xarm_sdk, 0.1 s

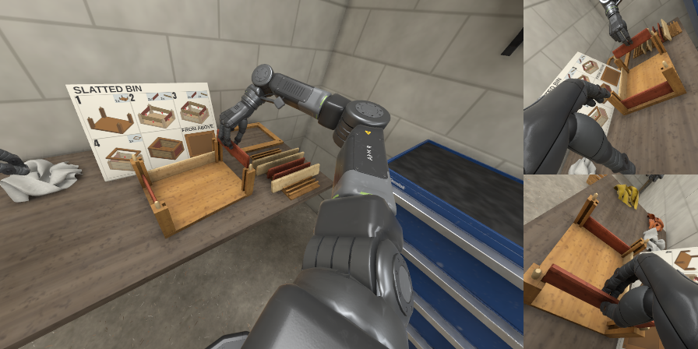R 474 -457 154, 4 4 -100, 32 95 5, 4, tips 14 37 124, 22 55 125, 6 56 125, -10 43 56, -22 42 51. L 578 21 213, 1 -35 -94, -2 94 -35, 96, tips 15 12 123, 21 -106 124, 4 -106 125, -13 -107 122, -28 -104 102. Base. Head -54 36. Camera 125 -74 476, 37 -66 -65, -80 -58 13
right.set_servo_cartesian([474.1, -456.8, 153.6, 176.9, 1.6, 161.3])
right.set_gripper_position(37)
right.move_thumb(13.9, 36.6, 124.2)
right.move_index(22.5, 55.2, 124.9)
right.move_middle(5.9, 56.4, 125.3)
right.move_ring(-9.9, 43.0, 56.0)
right.move_little(-22.0, 42.1, 50.5)
left.set_servo_cartesian([578.0, 21.1, 212.9, -159.4, 0.0, -178.7])
left.set_gripper_position(850)
left.move_thumb(15.1, 12.0, 123.1)
left.move_index(21.1, -105.7, 124.2)
left.move_middle(4.0, -106.2, 125.3)
left.move_ring(-12.5, -106.9, 121.6)
left.move_little(-28.1, -104.4, 102.2)
base.move(0.0, 0.0, 0.0)
head.move(-54.5, 35.5)

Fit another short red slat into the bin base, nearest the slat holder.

right.set_servo_cartesian([474.6, -457.0, 147.1, 176.9, 1.5, 161.3])
right.set_gripper_position(0)
right.move_thumb(15.7, 50.7, 119.2)
right.move_index(21.5, 47.3, 121.7)
right.move_middle(5.5, 49.5, 121.8)
right.move_ring(-10.1, 42.4, 55.9)
right.move_little(-21.3, 41.2, 50.9)
left.set_servo_cartesian([578.3, 21.1, 212.7, -159.4, 0.0, -178.7])
base.move(0.2, 0.2, 0.0)
head.move(-54.4, 35.5)
